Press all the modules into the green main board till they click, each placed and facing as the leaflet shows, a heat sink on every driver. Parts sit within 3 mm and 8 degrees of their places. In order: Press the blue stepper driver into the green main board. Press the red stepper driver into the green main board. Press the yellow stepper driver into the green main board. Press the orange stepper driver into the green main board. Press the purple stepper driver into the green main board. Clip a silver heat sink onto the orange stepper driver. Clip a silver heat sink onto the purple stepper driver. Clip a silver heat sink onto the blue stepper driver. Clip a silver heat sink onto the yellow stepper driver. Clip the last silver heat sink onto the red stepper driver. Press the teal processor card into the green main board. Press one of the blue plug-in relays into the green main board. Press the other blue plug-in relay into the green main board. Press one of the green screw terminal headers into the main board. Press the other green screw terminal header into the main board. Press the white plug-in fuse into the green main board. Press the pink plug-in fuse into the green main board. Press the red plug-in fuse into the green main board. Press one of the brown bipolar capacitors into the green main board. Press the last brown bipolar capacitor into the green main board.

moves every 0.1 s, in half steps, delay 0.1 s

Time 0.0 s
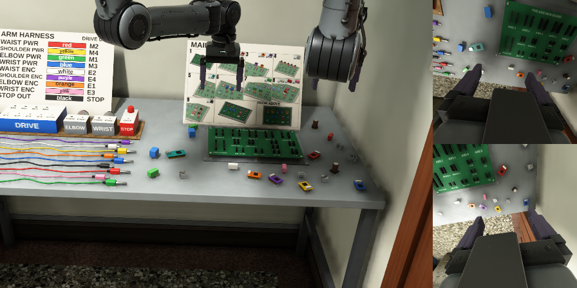C528 R586602541500600500600500502094e558553455 L509613559500600500600500502094e453552488

hold
R492488509503500500500 L487488499500498500500
R478468523506500500500 L466466498500492500500
R459462544511500500500 L435448496500486500500
R440470564518500501500 L405434496500478500500
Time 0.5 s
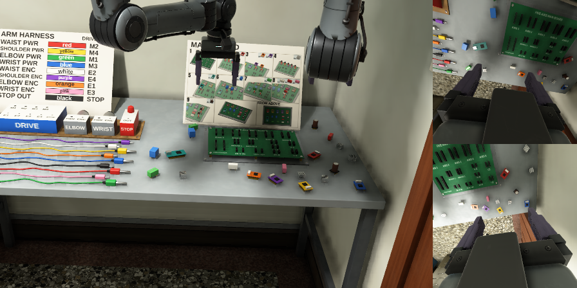C528 R582598545500600503600500502094e558553456 L503608559500600500600500506094e452553486

R430484574520500502500 L385442493500474500500
R426494578521500501500 L382464493499474501500
R426498578521500501500 L384484495499474501500
R430498577521500501500 L382496493499474501500
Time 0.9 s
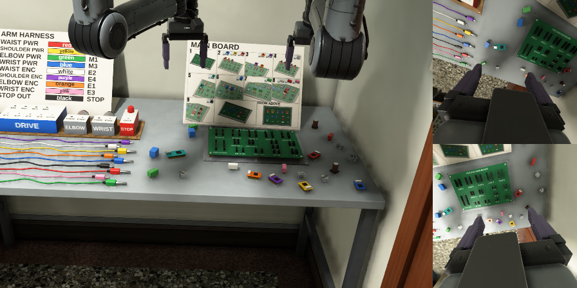C528 R567595561500598518600500502094e561554461 L479597558500600500597500525094e443555476

R438500565518500501500 L381500492499472501500
R456500547513500501500 L382502493500472500500
R475500526510500501500 L384502495500474500500
L384500495500474503500
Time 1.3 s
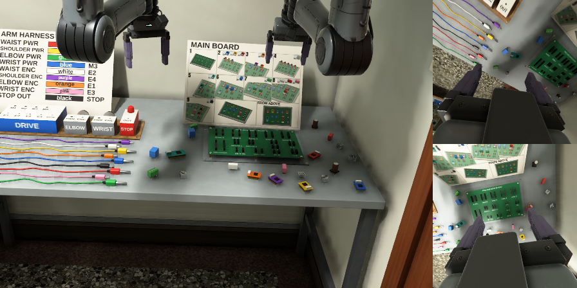C528 R555594574500595530600500502094e566555468 L452597556501600500589499545094e439555468

R499500501 L385500493500474503500
L385500493500474500500
L402500496500478500500
L431500498500484503500
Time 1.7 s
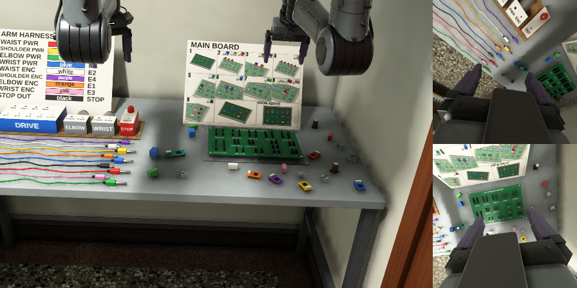C528 R554594575499595531600500502094e567555468 L427597555501600500579499562094e439555466

L463500498
L486500500500498500500
hold
hold
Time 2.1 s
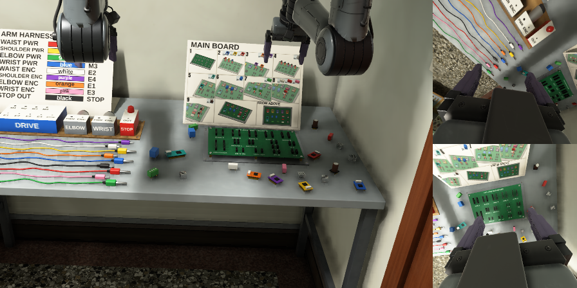C528 R554594575499595531600500502094e567555468 L420597555501600500576500565094e438555467

hold
B500505500
B500517500
B500533500
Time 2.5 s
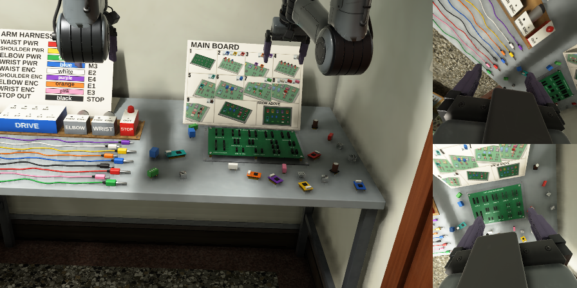C528 R554594575500595531600500502094e566555468 L419597555501600500576500565094e438555467

B499545500
B499551500
B500549501
B500541501
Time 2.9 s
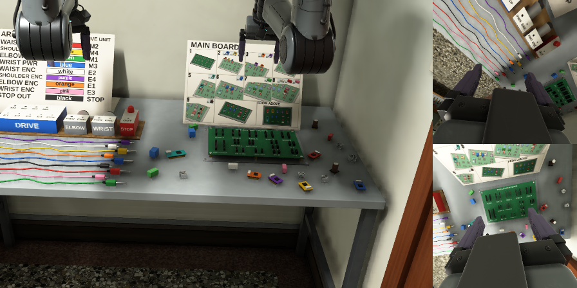C528 R533595574499595531600500502094e548555468 L398597554500600500576500565094e420555466

B500527500
B500510500
hold
hold
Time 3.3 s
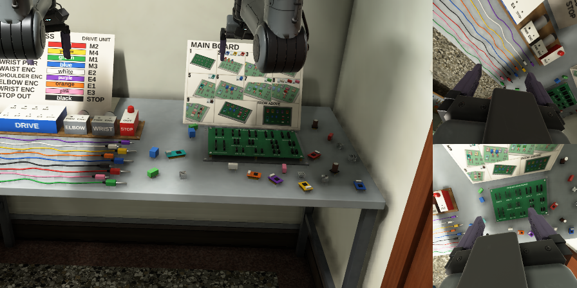C528 R523595574499595531600500502094e535555468 L388597554500600500575500566094e407555466

hold
hold
hold
hold
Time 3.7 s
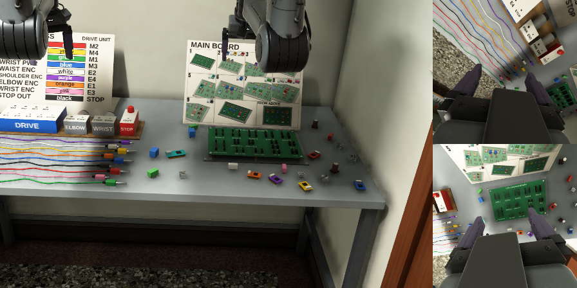C528 R523594574499595531600500502094e536555468 L389597554500600500575500566094e408555466

R500502500 L500502500
R500510500e500510500 L500510500e500510500
R500522500e500522500 L500522500e500522500
R500532500e500534500 L500532500e500534500
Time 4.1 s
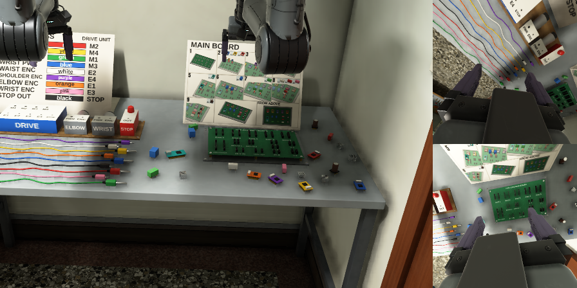C528 R523596574499595531600500502094e536555468 L389599554500600500575500566094e407555466

R500540500e500540500 L500540500e500540500
R500548500e499542499 L500548500e501542499
R500550500e499540499 L500550500e501540499
R499544499e500540500 L500546500e500540500
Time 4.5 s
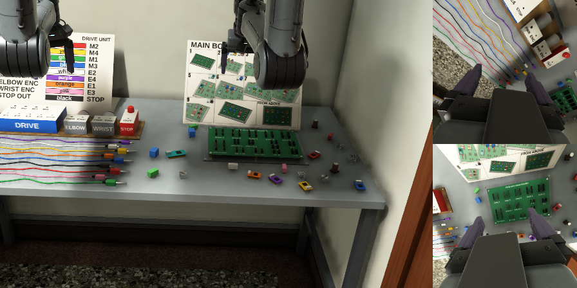C528 R523606574499595531600500502094e536564468 L389609554500600500575500566094e408564466

R500540500e501540499 L500540500e500540500
R500540500e500540500 L500538500e500540500
R500538500e500540500 L500538500e500540500
R500538500e500540500 L500538500e500540500
